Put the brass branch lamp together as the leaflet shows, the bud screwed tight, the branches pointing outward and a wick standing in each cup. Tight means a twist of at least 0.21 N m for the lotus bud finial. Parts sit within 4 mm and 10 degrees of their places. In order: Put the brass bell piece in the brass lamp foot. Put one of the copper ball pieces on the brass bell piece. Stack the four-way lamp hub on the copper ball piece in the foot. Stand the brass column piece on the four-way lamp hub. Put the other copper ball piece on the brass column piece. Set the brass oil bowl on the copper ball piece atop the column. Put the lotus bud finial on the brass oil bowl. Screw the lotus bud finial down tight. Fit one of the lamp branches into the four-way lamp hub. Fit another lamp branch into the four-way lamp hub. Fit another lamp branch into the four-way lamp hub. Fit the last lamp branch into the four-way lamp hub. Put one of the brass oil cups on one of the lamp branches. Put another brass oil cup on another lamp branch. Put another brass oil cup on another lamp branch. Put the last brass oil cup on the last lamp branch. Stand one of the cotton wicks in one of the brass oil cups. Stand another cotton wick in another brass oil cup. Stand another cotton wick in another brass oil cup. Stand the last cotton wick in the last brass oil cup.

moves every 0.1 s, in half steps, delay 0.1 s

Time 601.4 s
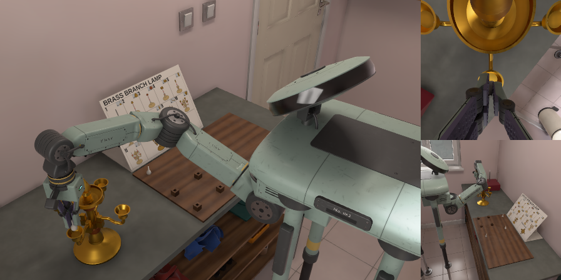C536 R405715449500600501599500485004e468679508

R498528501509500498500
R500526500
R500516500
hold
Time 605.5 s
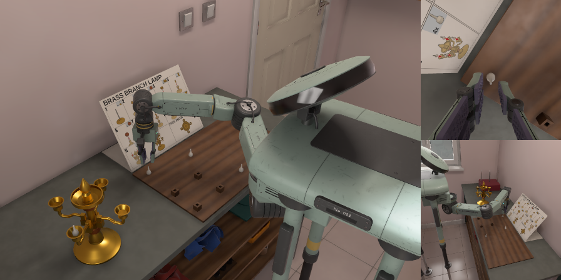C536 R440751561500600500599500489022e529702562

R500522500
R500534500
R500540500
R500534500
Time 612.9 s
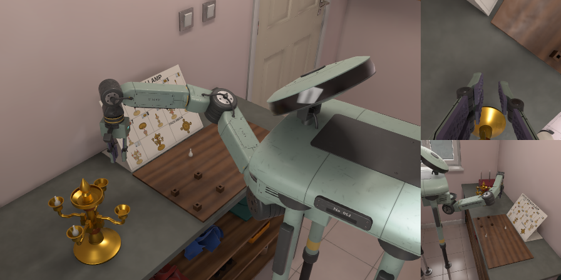C536 R426727536499600500599501487022e512688554

R590530589
R590530589500498497500
R589528587
R588530586e594508509
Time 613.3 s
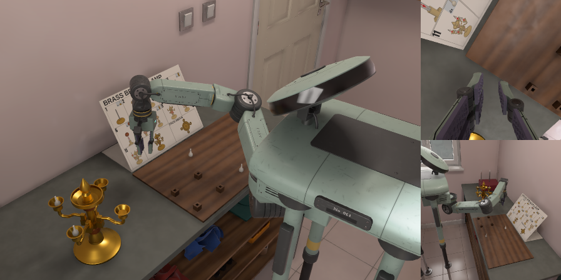C536 R445733556500600500599500488022e533693561

R589530584e592496501
R589530584500498500500e585506499
R590532589
R584534584
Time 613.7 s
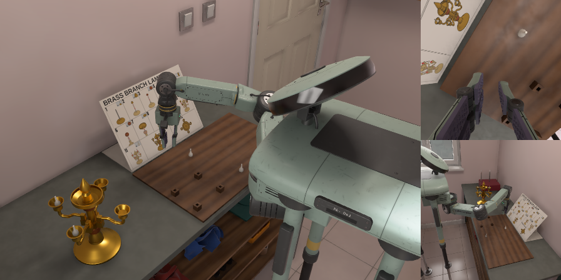C536 R464740575499600500599501489022e552695561

R577540576
R566542562
R542538540
R522530523
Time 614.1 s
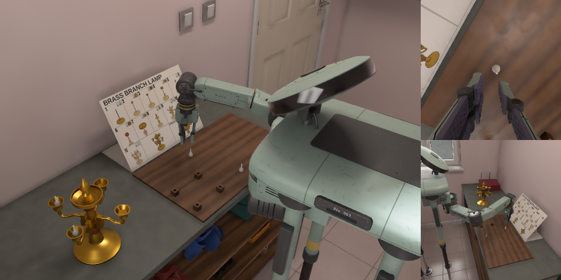C536 R478749589500600500599500489022e563701560

R506516508
hold
R500500500
hold
R500502500
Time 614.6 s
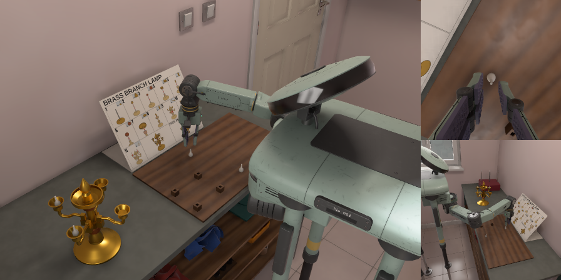C536 R479751590500600500599500489022e564702560

R502512499
R502522499
R500532500
R500540500
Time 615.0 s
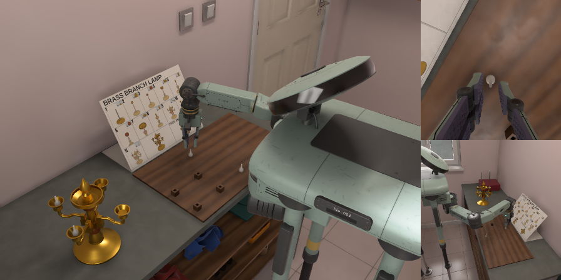C536 R479755590500600500599500489022e564704561

R500534500
R500524500
hold
R500504500
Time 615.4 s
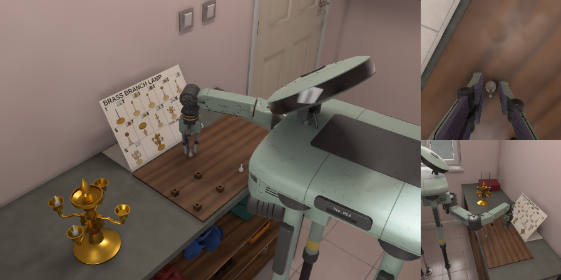C536 R479761589500600500599500489022e565707561

hold
R500500500500498500478
hold
hold
hold
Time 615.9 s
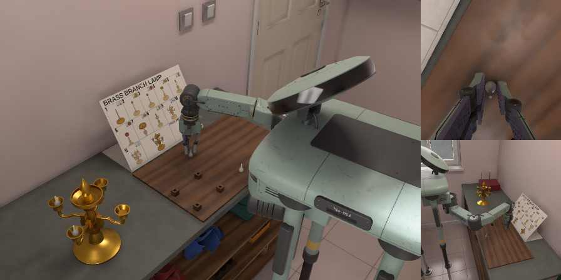C536 R479761590500600500599500489010e565707561

hold
hold
hold
hold
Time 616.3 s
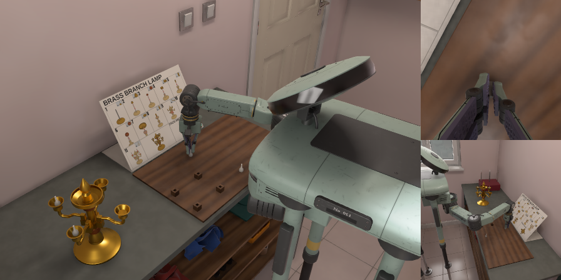C536 R479761590500600500599500490004e565707561

hold
hold
R499486498
R495472494
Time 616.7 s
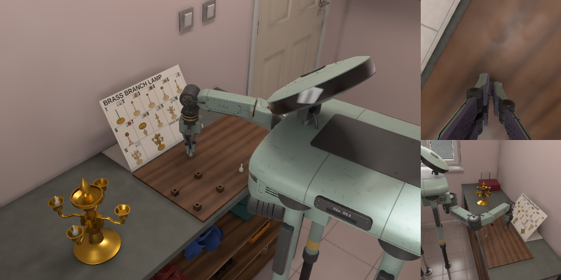C536 R479760589500600500599500490004e565707561

R483458477
R467452457500502500500
R450448435
R435446416
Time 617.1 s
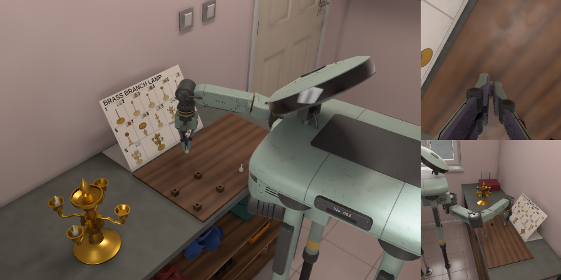C536 R473750581500600501599501489004e560701561

R429446406
R429450406
R427452404497502500500
R426452406
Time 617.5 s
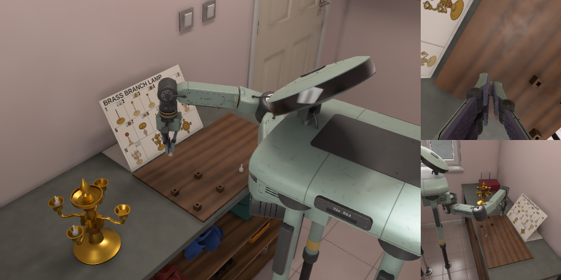C536 R457738560500600501599500488004e546693561

R426452406
R424452404
R427454404
R429454406
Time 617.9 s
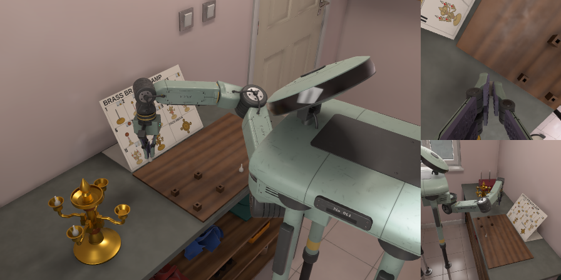C536 R441728539501600500599499488004e528685557

R426452403500502500500
R424452404
R426456406
R427458404500500503500
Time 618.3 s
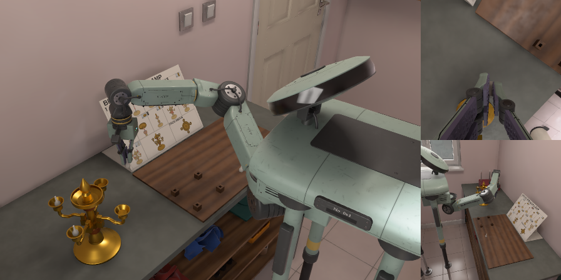C536 R425718517501600500599499487004e507678547

R435470414
R441480424
R460500450
R477512472
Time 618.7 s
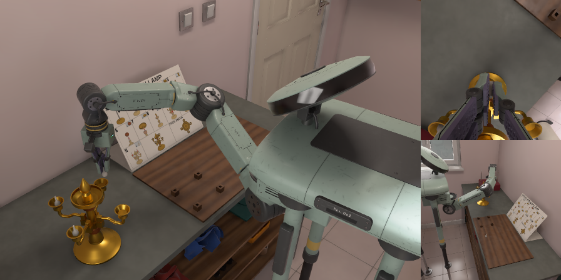C536 R413713501501600501599499487004e493675537

R491512489498502501500
hold
hold
R500500500
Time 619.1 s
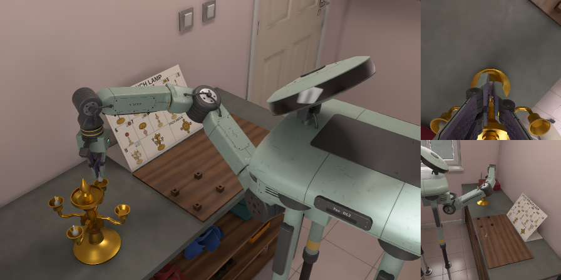C536 R412715500500600500599500486004e492676536

R500502500
R500512500497500500500
R499522498494500502500
R499528498
R500526500
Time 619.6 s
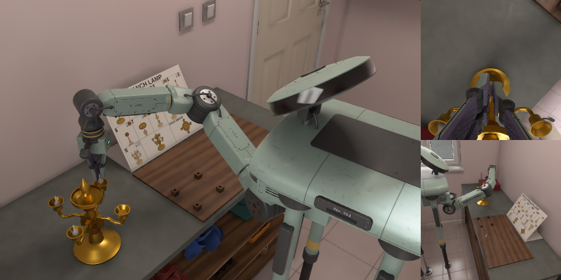C536 R412718499499600497599500486004e492678538

R500516500
hold
hold
R500500500499500498510
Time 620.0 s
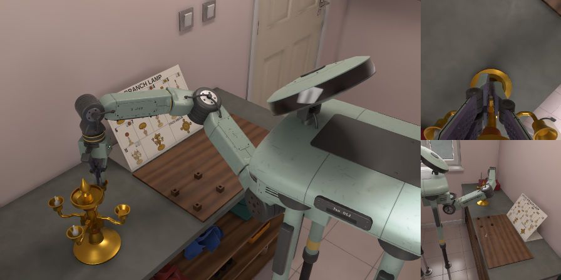C536 R412721499499600497599501486004e492679539

hold
hold
hold
hold
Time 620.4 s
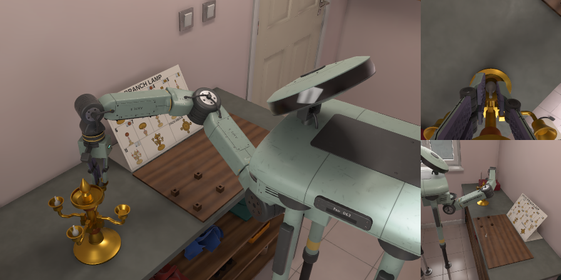C536 R412721499500600497599500486016e492679539

hold
R500482500
R501466502
R507460502
R515466508
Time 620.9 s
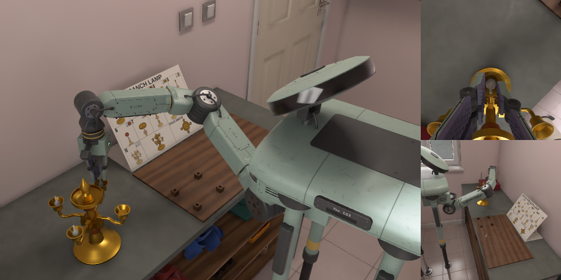C536 R412716500500600497599500486016e492677538

R539480522
R567498535500498500506e567488535
R589512550e592498550
R604522559502500499500
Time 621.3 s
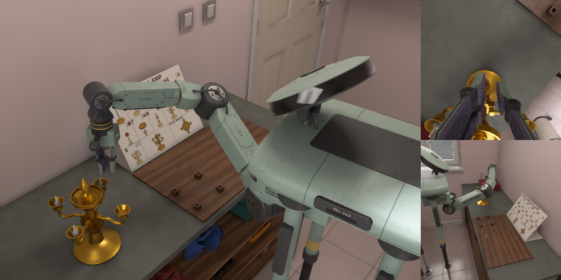C536 R423713505499600497599500487019e506675545

R611530563502500499500
R612532562
R612534562
R612534562500498497500
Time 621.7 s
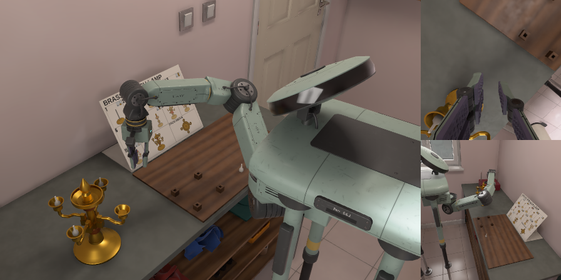C536 R447719519499600498599501487022e531681556

R614536564
R612534562
R612534562500500497500e630532493
R612534562e633512472
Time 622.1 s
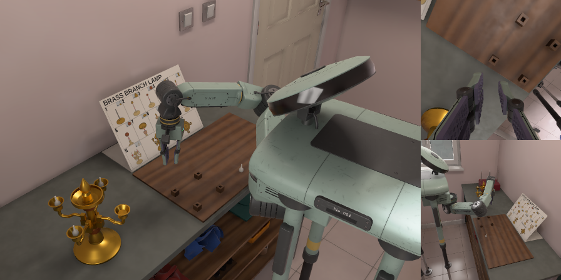C536 R471727533499600498599501488022e559690558

R612534562502498499500e627520464
R612534562e625512450
R612534562e616514442
R614534564e609508431
